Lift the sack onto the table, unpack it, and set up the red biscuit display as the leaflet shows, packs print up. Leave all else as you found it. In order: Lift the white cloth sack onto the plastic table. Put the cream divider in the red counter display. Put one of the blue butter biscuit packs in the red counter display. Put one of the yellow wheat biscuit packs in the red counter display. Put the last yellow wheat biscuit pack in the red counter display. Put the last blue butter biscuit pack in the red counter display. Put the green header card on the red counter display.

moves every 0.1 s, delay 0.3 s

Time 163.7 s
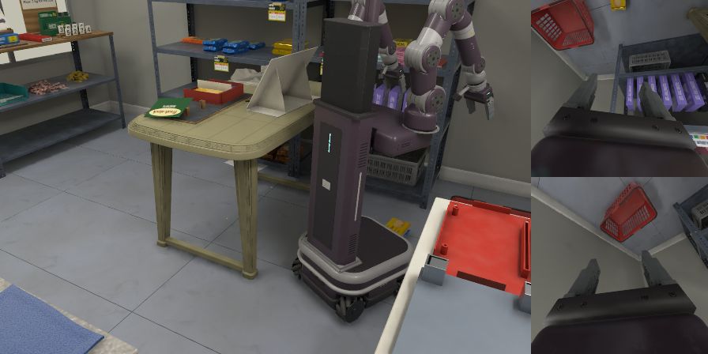C526 R713631661542588521454501589074e646529626 L653631754536588529437500578074e596527707

hold
hold
hold
hold
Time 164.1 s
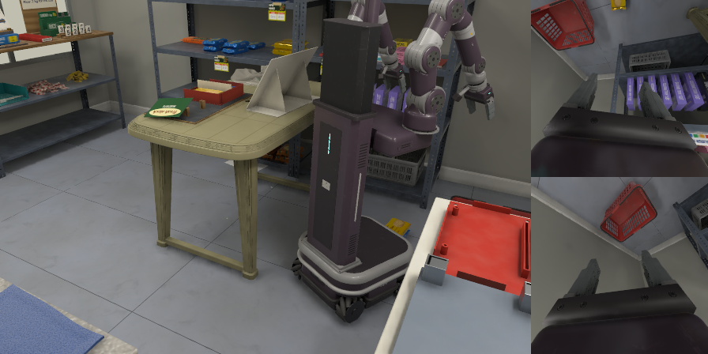C526 R713631660542588521454500589074e646529626 L652630753537588530437500578074e596527707

R500502500 L500502500
R500506500e500506500 L500506500e500506500
R500511500e499512499 L500511500e499512499
R500515500e498517499 L500515500e498517499
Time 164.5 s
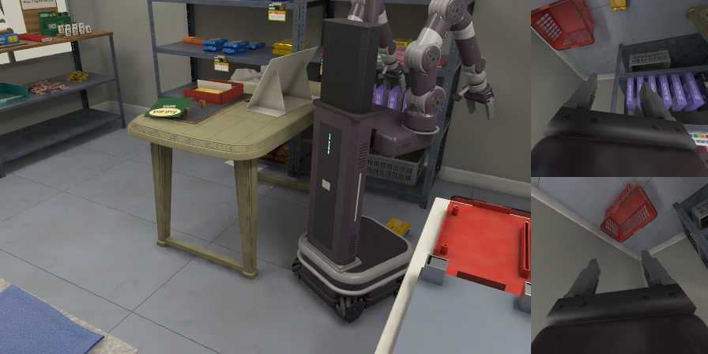C526 R713631660542588521454500589074e646529626 L652630753537588530437500578074e596527707

R500518500e500519500 L500519500e500519500
R499523500e502521501 L499523500e502521502
R500524500e503521501 L500524500e503521502
R500523500e502522501 L500523500e502521501
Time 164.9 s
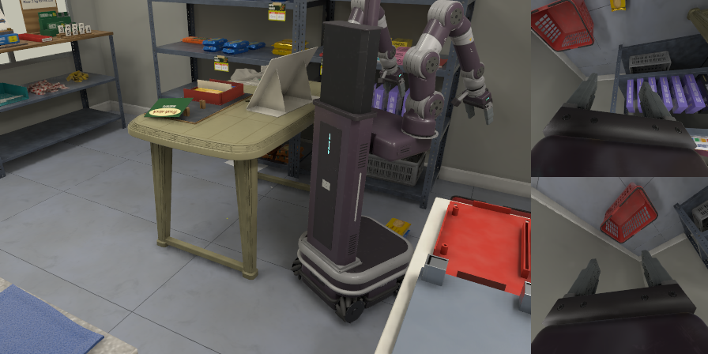C526 R713637661542588521454500589074e646534626 L653636753537588530437500578074e596531708

R500521500e500521500 L500521500e500521500
R499519500e499521500 L499519499e499521499
R499520499e499521500 L499520499e499521499
R500520499e500521500 L500520500e500521500
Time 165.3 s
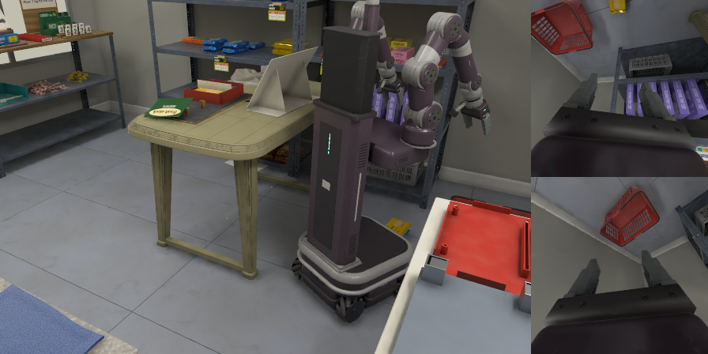C526 R713646661542588521454500589074e648543626 L653646753537588530437500578074e597541708

R500521500e501521500 L500521500e501521501
R500520500e500521500 L500520500e500521500
R500520500e500521500 L500520500e500521500
R500521500e500521500 L499521500e500521500
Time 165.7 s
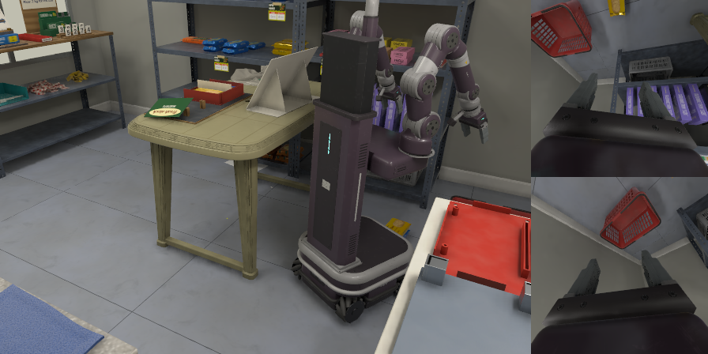C526 R713656660542588521454500589074e647552626 L652656753537588530437500578074e597550708

R500519500e499521500 L499520500e499521499
R499519500e499521499 L500520500e499521499
R499520500e499521500 L500519500e500521500
R500521500e500521500 L500520500e500520500
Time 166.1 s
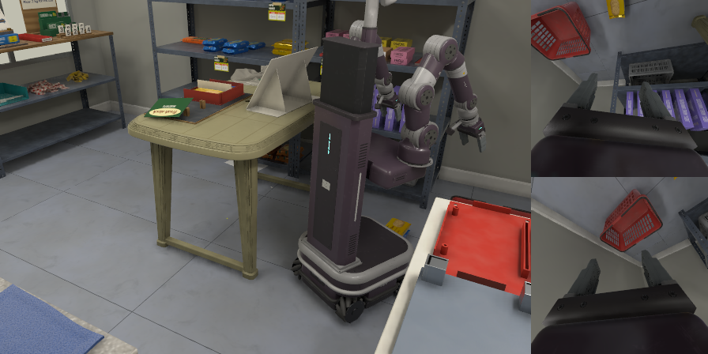C526 R713666660542588521454500589074e648562626 L652665753537588530437500578074e597559708

R500521500e501521500 L500521500e500521500
R500521500e500521500 L500521499e500522500
R500520500e499521500 L500520499e499521499
R500520500e500521500 L499520500e500521500
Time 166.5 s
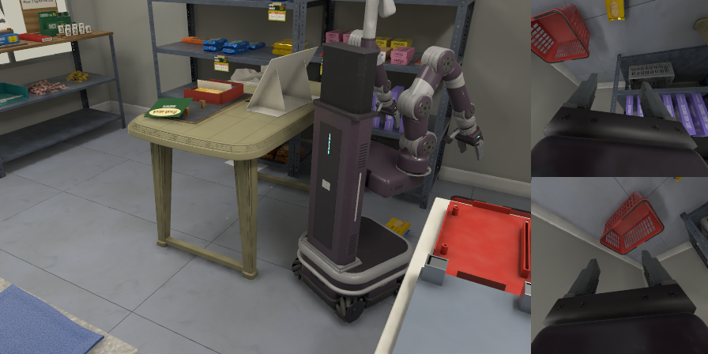C526 R713674661542588521454500589074e647571626 L652674753537588530437500578074e597568708

R499520499e500520500 L499520500e500521500
R500519500e499520499 L500519500e499520499
R500515500e496520498 L500515500e497520497
R500510500e495516498 L500510500e496516497
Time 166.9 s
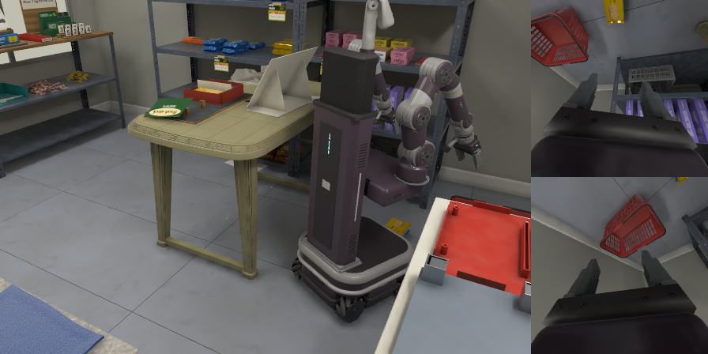C526 R713684661542588521454500589074e647580626 L652684753537588530437500578074e597578708

R500505500e498508499 L500505500e498508499
hold
hold
R499501499
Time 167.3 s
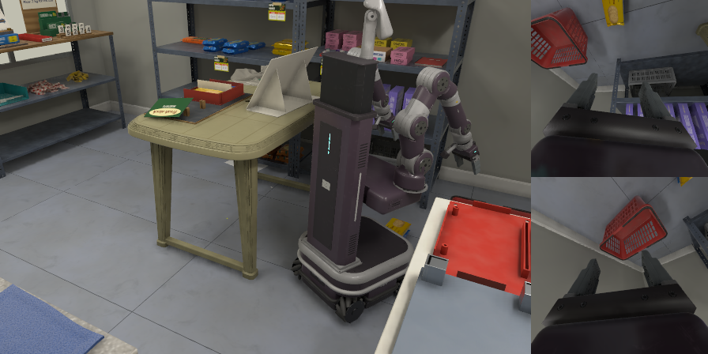C526 R713690661542588521454500589074e646588626 L652689753537588530437500578074e596586707

hold
hold
R500501500 L500501500
R500504500e500504500 L500504500e500504500
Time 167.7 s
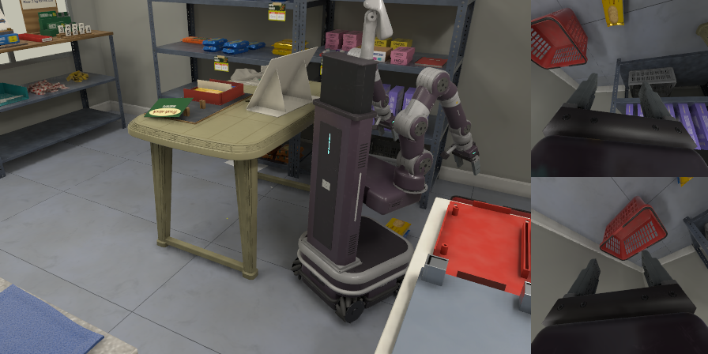C526 R713690660542588521454500589074e646589626 L652690753537588530437500578074e596586707

R500508500e500509500 L500509500e499510500
R500513500e499514500 L499513500e499515499
R500518500e500518500 L499517500e500518500
R500522500e502520501 L500522500e502520501
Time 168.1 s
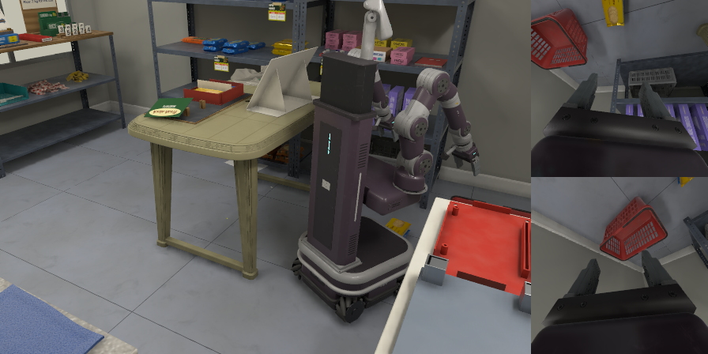C526 R713691660542588521454500589074e646589626 L653691753537588530437500578074e596587708

R500525500e504521502 L500526500e504522503
R500524500e502522501 L500524500e503522502
R500521500e500522500 L500521500e500521500
R500521500e500521500 L500521499e500521500
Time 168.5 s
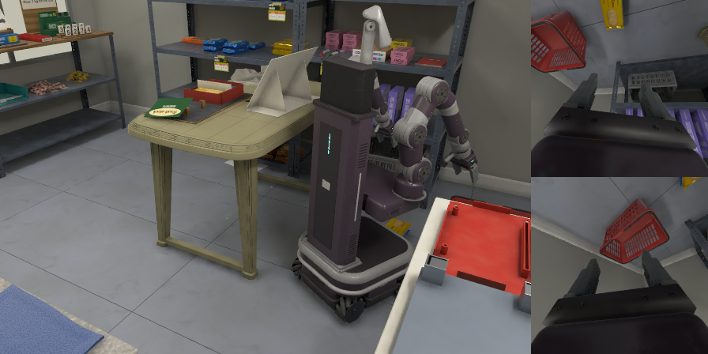C526 R713700660542588521454500589074e647597626 L652700753536588530437500578074e597594708

R499520500e499521500 L500520499e499521499
R499519500e499521499 L500520500e499521499
R500520500e500521500 L500520500e500521500
R500522500e501521500 L500521500e501521501
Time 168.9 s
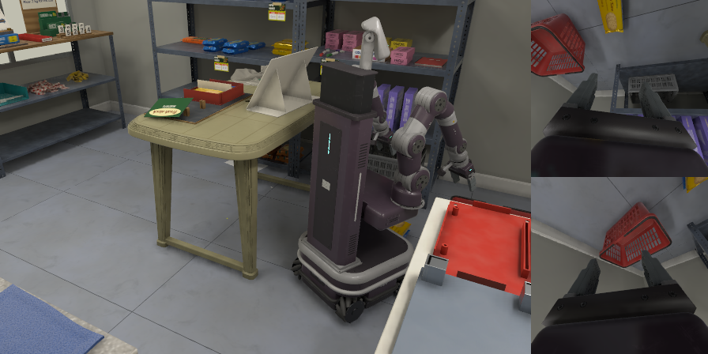C526 R713710660542588521454500589074e648606626 L652710753537588530437500578074e597604708

R500520500e500521500 L500520500e500520500
R500519500e500520500 L499520500e500520500
R500519500e500520500 L499519500e499520500
R500520500e500520500 L500519500e500520500
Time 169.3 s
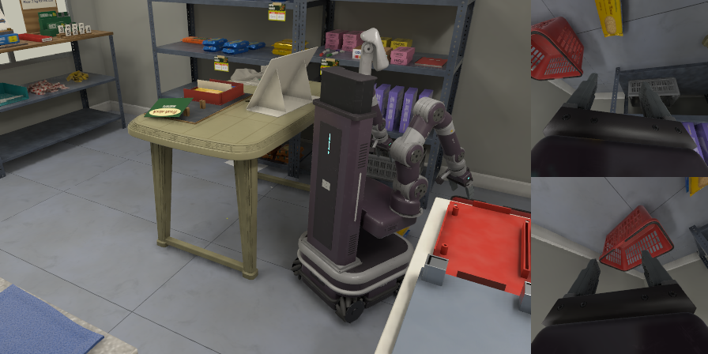C526 R713720660542588521454500589074e648616626 L653719753537588530437500578074e597613708

R500519500e499520500 L500519500e500520500
R500519500e499520500 L500520500e500520500
R499519500e499520500 L500519500e500520500
R499519500e500520500 L500519500e499520499
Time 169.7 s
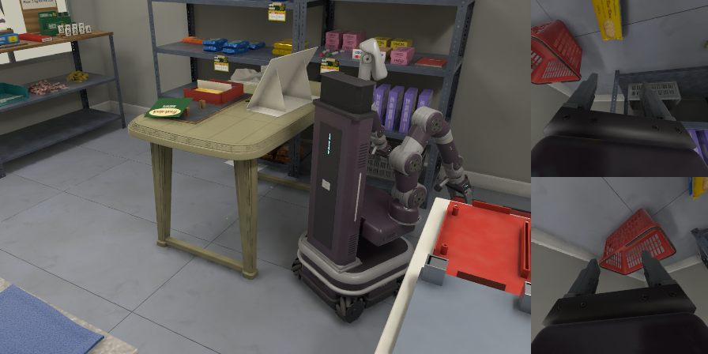C526 R713728661542588521454500589074e648624626 L652728753537588530437500578074e597622708

R500520499e500520500 L500519500e499520499
R500521499e501521500 L500520500e500520500
R500520500e500520500 L500520500e500520500
R500519500e499520500 L500520500e500520500
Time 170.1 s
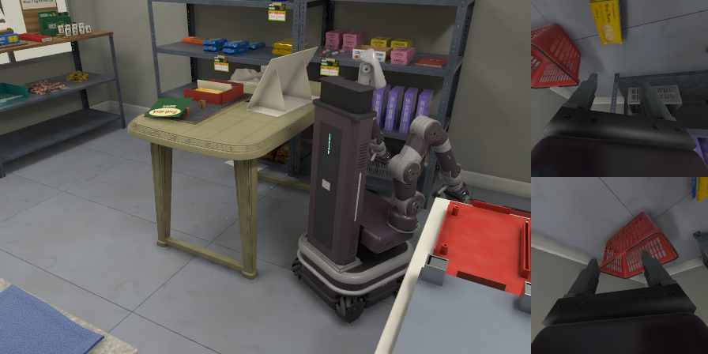C526 R713737661542588521454500589074e647633626 L652737753537588530437500578074e597631708

R500517500e498520499 L500518500e499520499
R500515500e496520498 L500515499e496519497
R500510500e496515498 L500509500e496515496
R500506500e499508499 L499505500e498508498
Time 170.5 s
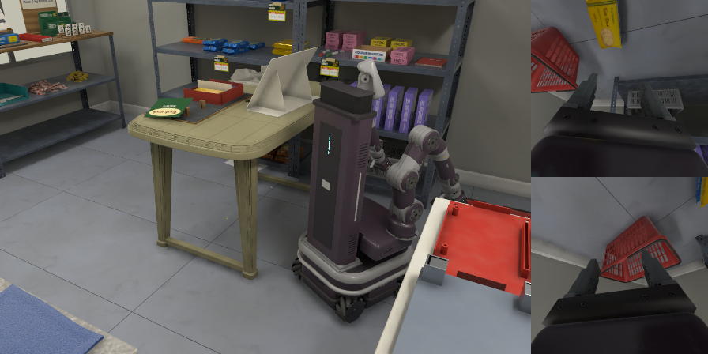C526 R713746660542588521454500589074e647642626 L652746753537588530437500578074e597640708

hold
L500501500
hold
hold
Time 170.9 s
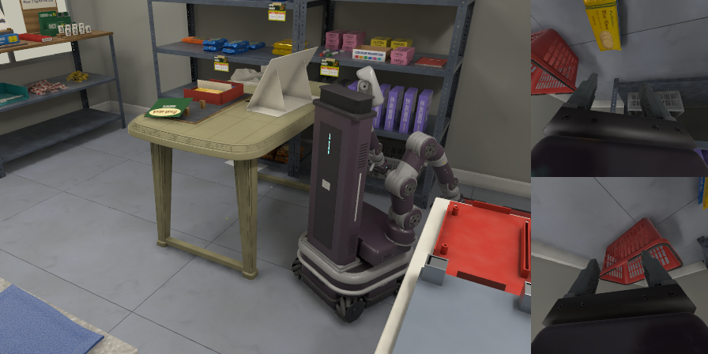C526 R713750660542588521454500589074e646649626 L652749753537588530437500578074e596646707

hold
L505505502498499502500
L511511506496499504500
L521521512494498507500
L528529516491496509500
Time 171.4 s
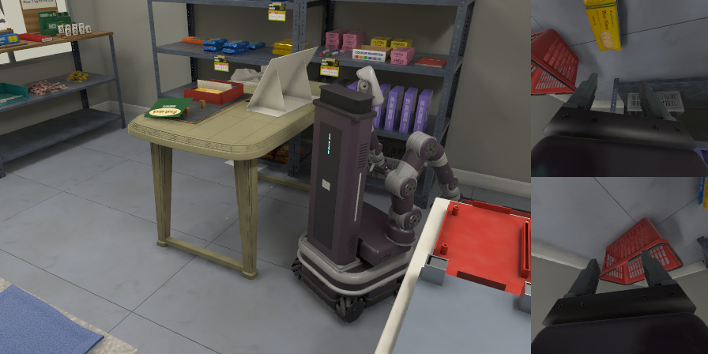C526 R713750660542588521454500589074e646648626 L652749753537588530437500578074e596646707

L532535518490495509500
L534538518491495509481
L534540518492495508500
L534541518493495507500
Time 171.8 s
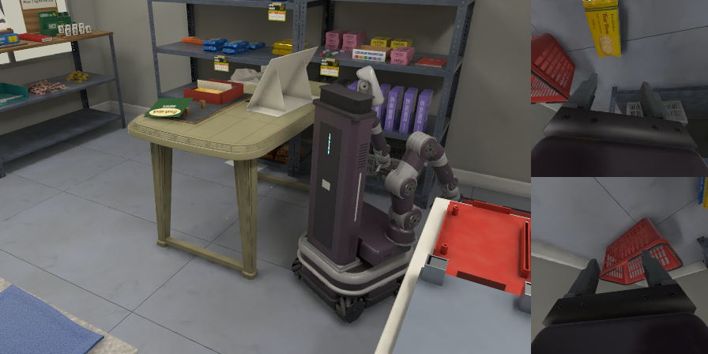C526 R713750660542588521454500589074e646648626 L661758758526594522434501576074e611650718

L533542517494495507500
L532543516495494506500
L531544515496494504500
L531545514496495503500
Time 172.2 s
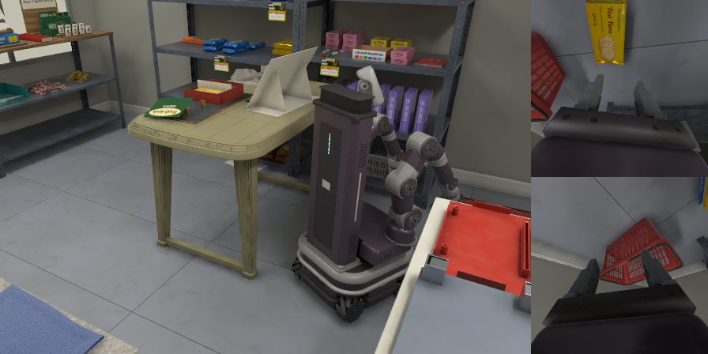C526 R713750660542588521454500589074e646648626 L675776766512599510429501570055e632666733

L528544512497495502500
L525541510498495502500
L519531508499496501500
L512519505499497500500
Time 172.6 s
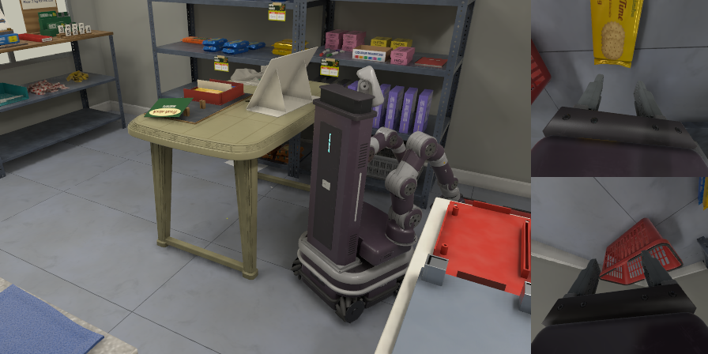C526 R713750660542588521454500589074e646648626 L689795773502600503423500564055e647689743

L506508503
L502502501
hold
hold
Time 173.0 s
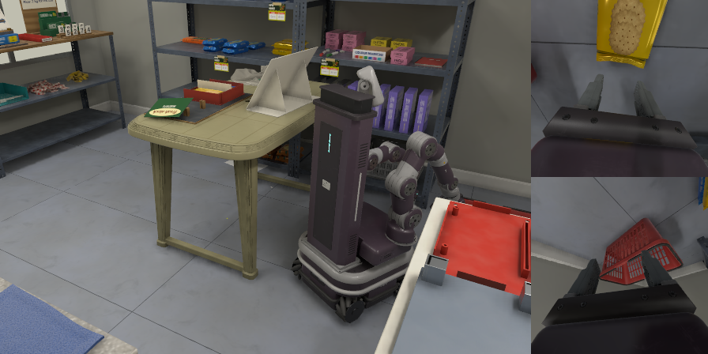C526 R713750661542588521454500589074e646648626 L697809777499600499419499559055e653708746

hold
hold
L500505501
L501513501
L501523502
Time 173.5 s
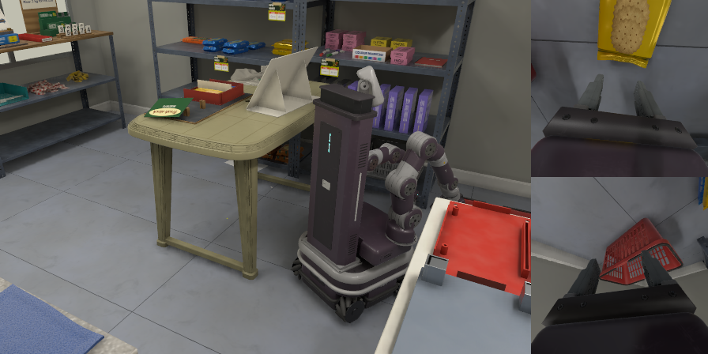C526 R713750660542588521454500589074e646648626 L697810777500600499419500559055e654708746

L501529502
L501534502
L501536501
L499535500
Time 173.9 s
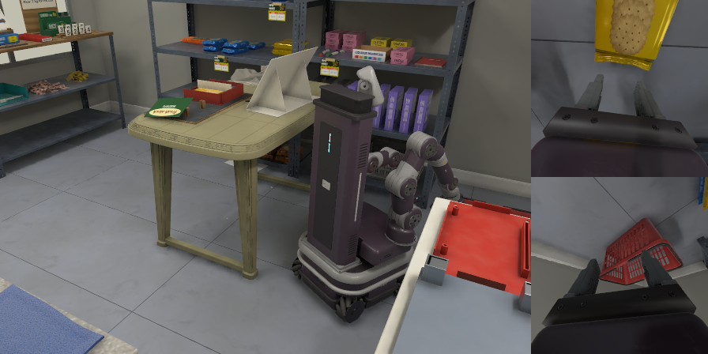C526 R713750660542588521454500589074e646648626 L697817778499600499419500559055e654714747

L499531499501500499500
L497521495
L494510492
L489503491500496499500
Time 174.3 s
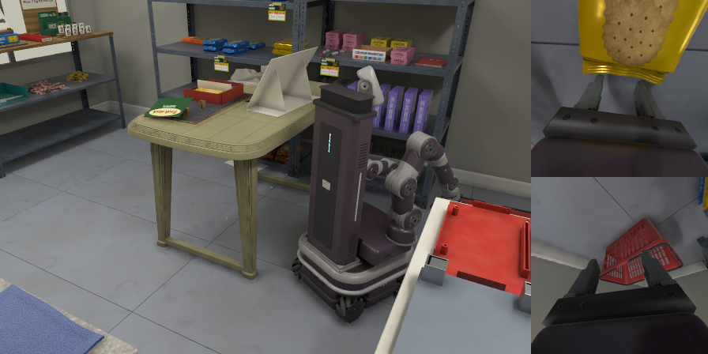C526 R713750661542588521454500589074e646648626 L697833778499600499419500559055e654730747

L483500489500492500500
L478499488500488500500
L476499488500485500500
L476499486500484500500
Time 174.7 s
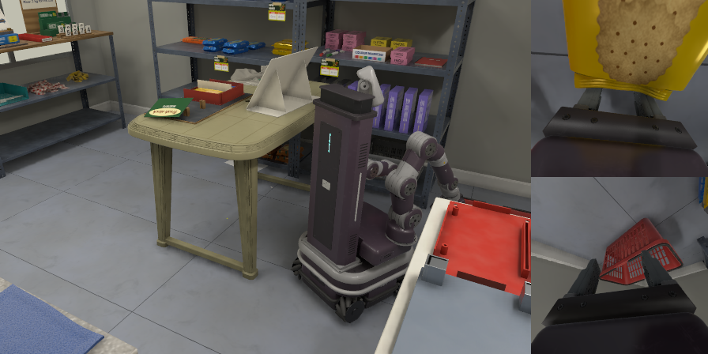C526 R713750660542588521454500589074e646648626 L694837774500600500417500555055e654731746

L476499484500484500500
L477499483500484500500
L478499483499484501500
L480499481499484501500
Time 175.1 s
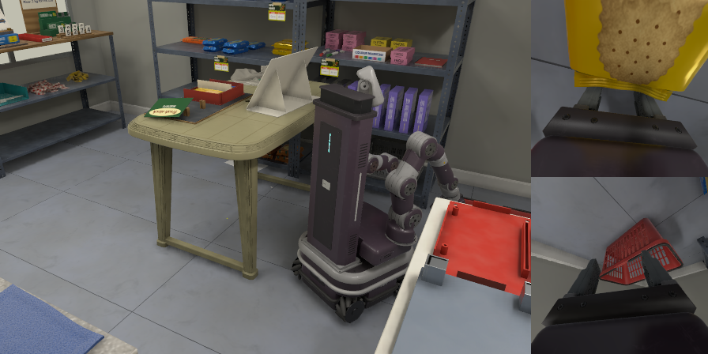C526 R713750660542588521454500589074e646649626 L684837768501600500406500535055e653722746

L481499480500484500500
L482499479500484500500
L483499477499484500500
L485500476499484500500
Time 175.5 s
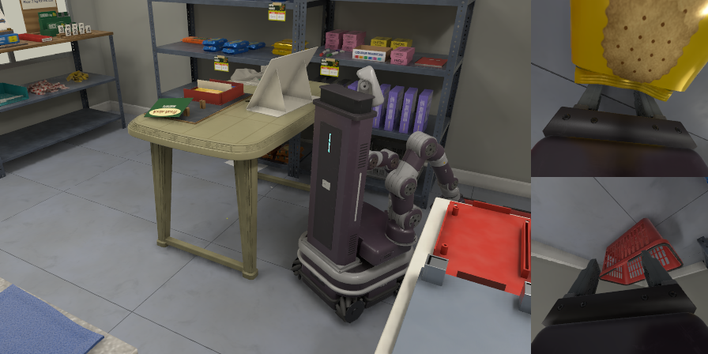C526 R713750660542588521454500589074e646649626 L675837760500600500401500512055e652716745

L486500476500485500500
L488500475500485500500
L490499474500484500500
L491499473499484501500
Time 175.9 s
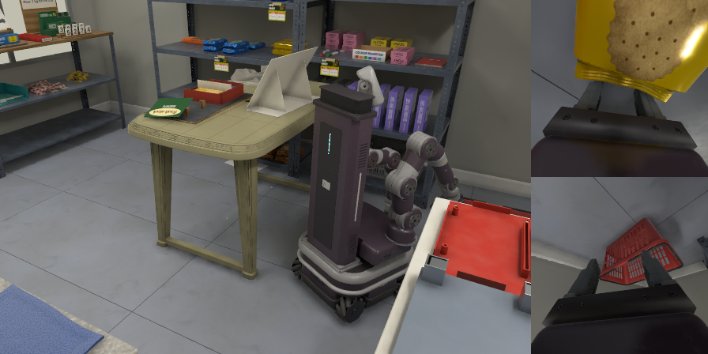C526 R713750660542588521454500589074e646649626 L668837750501600500401501487055e652712741

L493499473500484500500
L494500473500484500500
L495499476500485500500
L495494489499490500500
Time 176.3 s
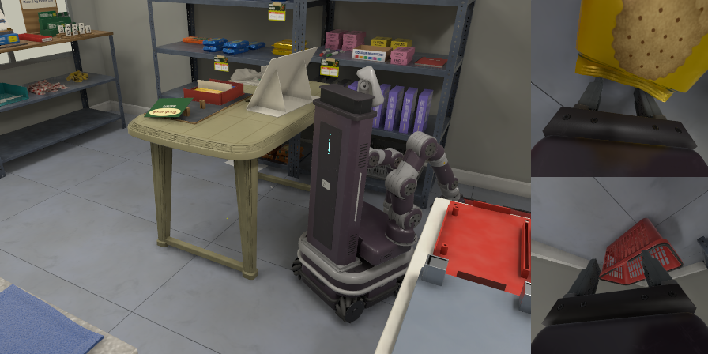C526 R713750660542588521454500589074e646649626 L663837738500600500407500463055e655711735

L494487504499495500500
L495474508e482476502
Re500500499 L497461505e485464500
Re499500500 L499453502e487456496
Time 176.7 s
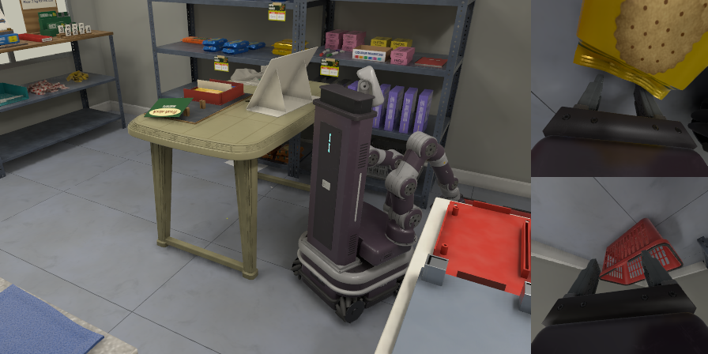C526 R713750660542588521454500589074e646649626 L661836731500600500415500447055e654709727

L499452501e483456493
L500462501
L500476500
L500489500
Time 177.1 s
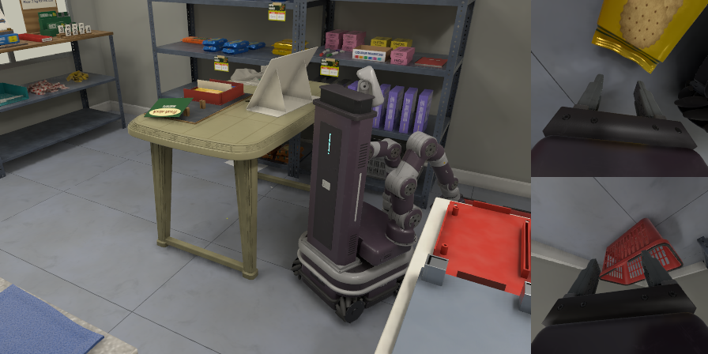C526 R713750660542588521454500589074e646649626 L660818733501600500416501446055e647695727

L500496500
hold
hold
hold
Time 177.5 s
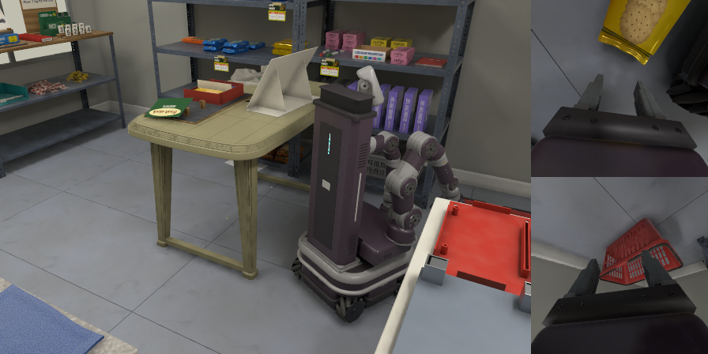C526 R713750660542588521454500589074e646648626 L660810733500600500416500446055e642685725

B499500495
B496500482
B492501465
B489502450
B487502441
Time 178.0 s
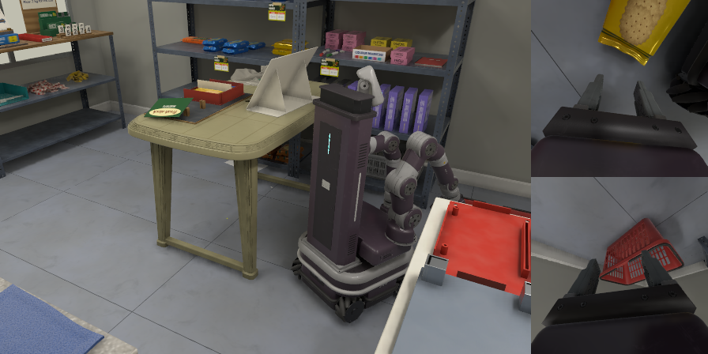C526 R713750659542588521455500589074e646648625 L660810732500600500415500447055e643685725

B487502439
B488501442
B490501453
R500499500 B493501470
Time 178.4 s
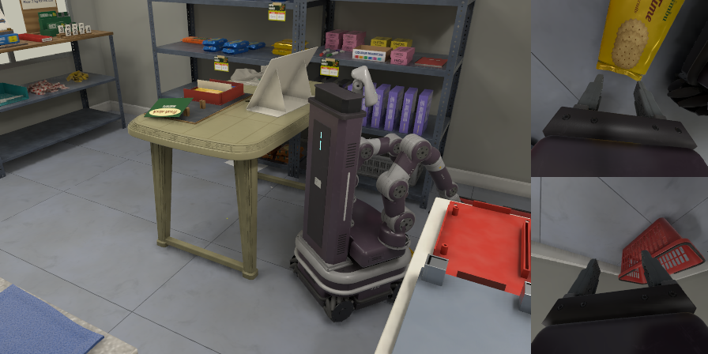C526 R708750640545588514469500595074e638648618 L667810720500600500408500461055e648685717

B497500487
hold
hold
hold
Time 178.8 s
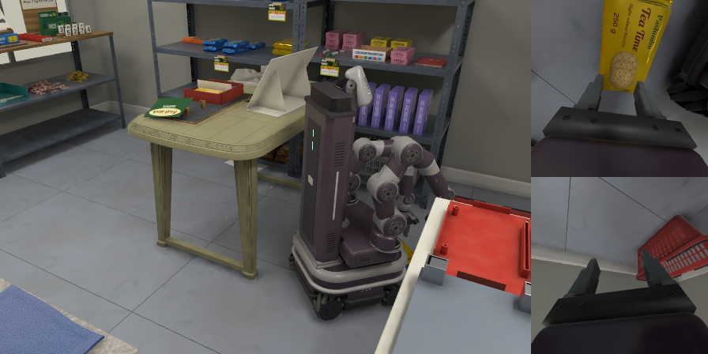C526 R702750626546588509481500598074e628648612 L671809711500600500404500472055e652685708

R500500500500499500500 L500499500500501500500
R501502501498496499500 L501499502501505499500
R502505502495491498500e510497502 L503498504501510497500e498500500
R503509505491482497500 L505496508502519495500e496497504
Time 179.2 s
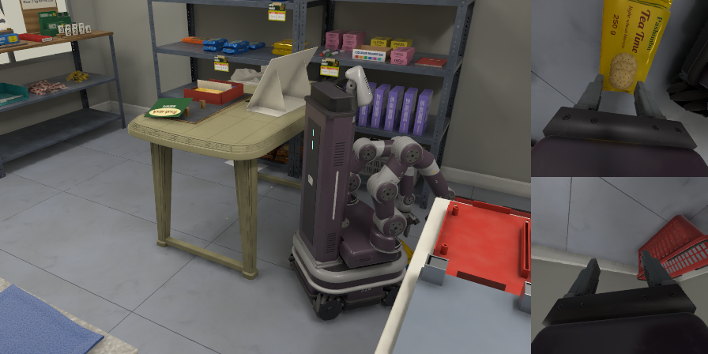C526 R702750626546588509481500598074e628648611 L671810710500600500404500473055e653685708

R505514507488475497500 L506495511503527494500
R506517508487472496500 L507495512504532493500
R505518509486470495500e518510505 L509495513505534493500
R505518510487469495500e523508506 L508495513505533493500
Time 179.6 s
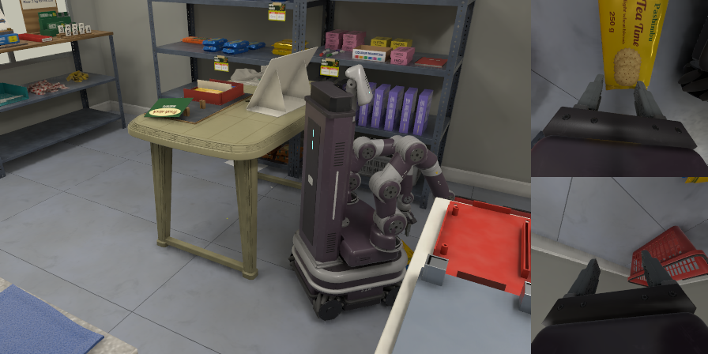C526 R703753627547588509462511592074e632648612 L673809713505600502400505494055e652684709

R505519510487469495500e530505507 L508494513506533492500
R504520511489469495500 L508494513506533492500
R503522513491468495500 L507496513506533492500
R501523516494468495500 L507496511506532491500
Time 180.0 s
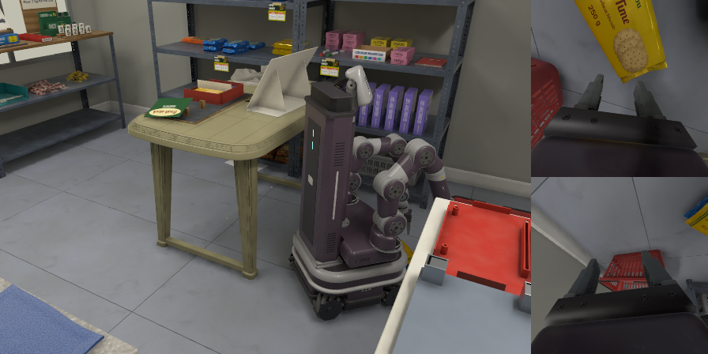C526 R706762631547587514427530561074e642652615 L676807719517598503411514544055e648683712

R499524518496467495493 L507496510505531490500
R497525519500466496500 L506496509504531490500
R494527521503466497500 L504497508503532489486
R492527521505467496500 L504497507503531488500e493507522
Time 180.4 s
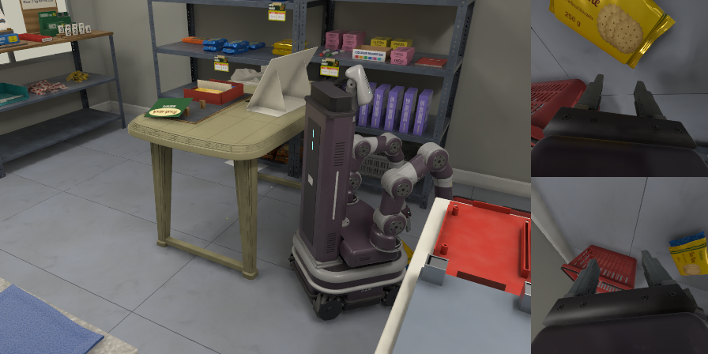C526 R707772638544586526410541516073e655656617 L679805724531595499446518582055e643684717

R490527521506468494500e535533494 L502498506502531487477e490510521
R489526519508469492500 L501498504502530486500
R488525519510469491500 L500499504502529485493
R486526518512470490500 L499501504503529483500
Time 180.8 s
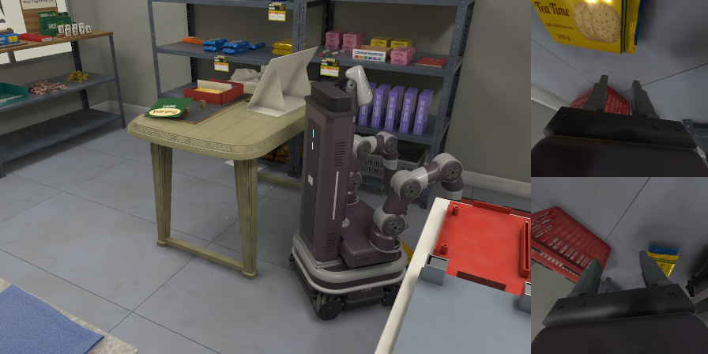C526 R704784647530582549416547473067e670667617 L681804727543589486494519598026e641685725

R485525517513471490500 L498501505504528482500
R483523517515472488500 L497501505505527481500
R482522516516473487500 L495501505505526479500
R481521514517474486500 L495502505506525478500
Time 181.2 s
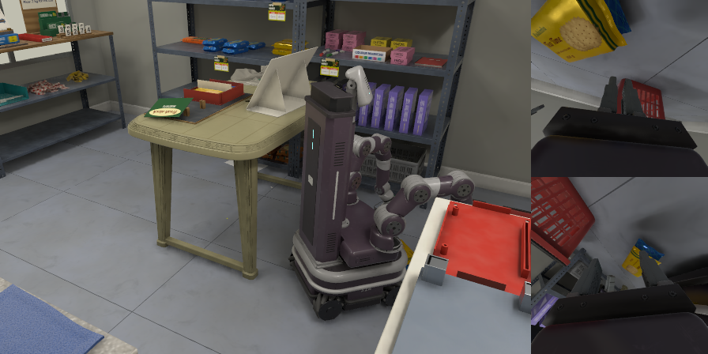C526 R698796655512570571442563448067e683683614 L681804729553578467541510591013e637691735

R480519512518476485500 L494502504506524478500
R480517510518477485500 L493503504507524477500
R482515508517479486500 L492503504507523476500
R486512506513484489500 L491504504507523476500
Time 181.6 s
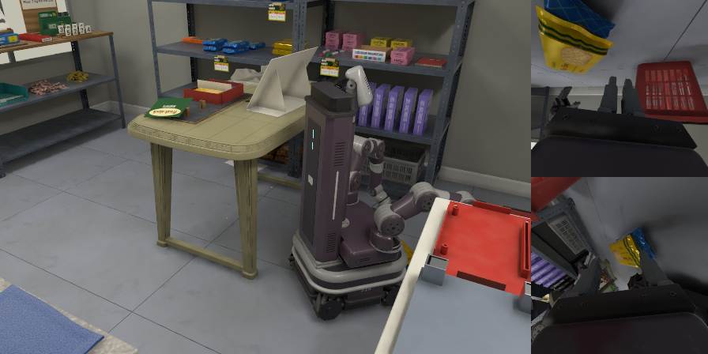C526 R690805662492550586479584450067e692704612 L679805731559564451572484567013e633700744

R491507504508490493500 L490504504507522475500
R496502502504496497500 L489505504508522475500
R499500500 L488506503508522475500
R500500499500500500500 L488506504508522474500
